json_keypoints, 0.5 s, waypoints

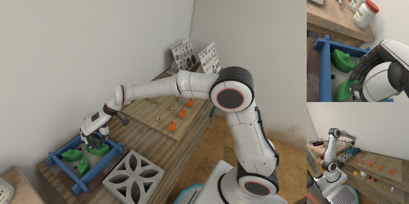R 655 299 121, 6 6 -100, 41 91 8, 5, tips 21 52 176, 33 77 177, 8 78 177, -14 61 79, -31 59 72. Base. Camera 165 440 736, 52 -58 -63, -74 -67 1
{"arm": {"points": [648.4, 291.5, 240.8, 650.3, 287.6, 120.2, 660.5, 309.9, 122.2], "thumb": [21.5, 51.6, 175.8], "index": [33.4, 76.8, 177.1], "middle": [8.3, 78.4, 177.2], "ring": [-14.1, 60.6, 79.2], "little": [-31.0, 59.0, 71.8]}, "base": [0.0, 0.0, 0.000]}

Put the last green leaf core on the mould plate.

{"arm": {"points": [647.7, 291.6, 219.8, 650.0, 288.0, 99.3, 659.7, 309.4, 101.2], "thumb": [21.4, 50.6, 175.8], "index": [33.5, 77.7, 177.2], "middle": [8.3, 79.4, 177.2], "ring": [-14.5, 60.7, 79.2], "little": [-30.3, 58.9, 71.9]}}
